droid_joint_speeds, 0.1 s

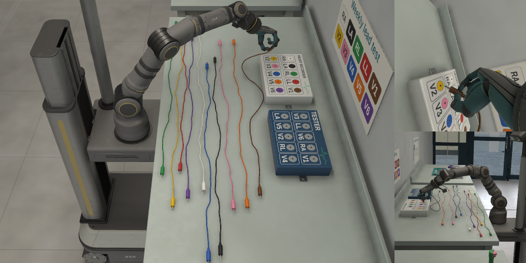R joints -6 27 34 71 -54 51 26, 596 214 950, 27 -31 -91, 92 37 15, 2, tips 15 28 90, 16 48 92, 5 37 53. Torso joints 358. Base. Camera 333 -1155 1917, -1 69 -72, 100 1 -1

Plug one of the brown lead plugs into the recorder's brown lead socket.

[0.32, -0.25, -0.18, 0.33, -0.26, -0.37, -0.67, 1.00, 0.000, 0.000, 0.000, 0.000, 0.000, 0.000, 0.000, 0.000, 0.000, 0.000, 0.000, 0.000, 0.00]
